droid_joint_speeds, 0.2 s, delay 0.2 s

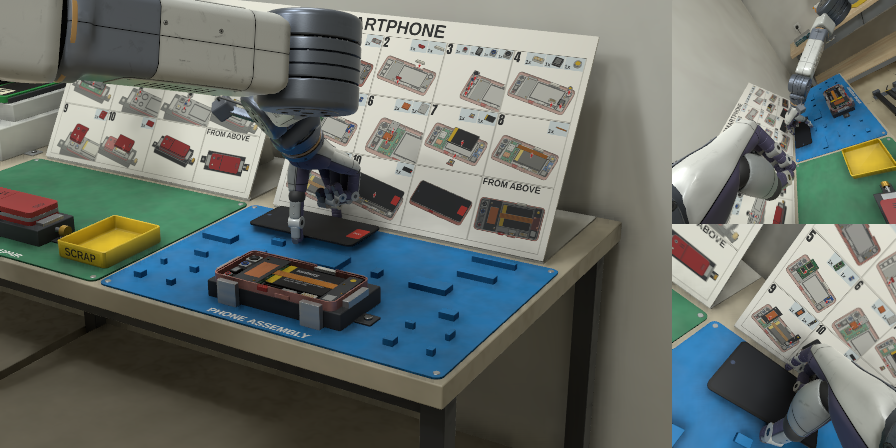R joints 72 44 -95 73 47 -47 64, 686 -315 16, 0 0 -100, 97 -23 0, 57, tips 15 -2 124, 15 96 126, 6 44 74, -10 40 66, -22 39 60. L joints 79 8 -47 41 -85 86 120, 676 9 265, -5 -20 -98, -3 98 -20, 0, tips 14 -39 123, 21 -48 125, 4 -49 124, -12 -51 122, -28 -53 110. Torso joints 729. Base. Camera -652 -806 561, 88 31 -36, 32 -95 -1

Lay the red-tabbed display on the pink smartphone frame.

[0.00, 0.00, 0.00, 0.00, 0.00, 0.00, 0.00, 0.49, 0.001, 0.010, 0.000, 0.000, -0.012, 0.000, 0.000, 0.000, 0.000, 0.000, 0.000, 0.000, 0.000, 0.000, 0.000, 0.00, 0.00, 0.00, 0.00, 0.00, 0.00, 0.00, 1.00, 0.000, 0.000, 0.000, 0.000, 0.000, 0.000, 0.000, 0.000, 0.000, 0.000, 0.000, 0.000, 0.000, 0.000, 0.000, 0.000, 0.000, 0.000, 0.00]
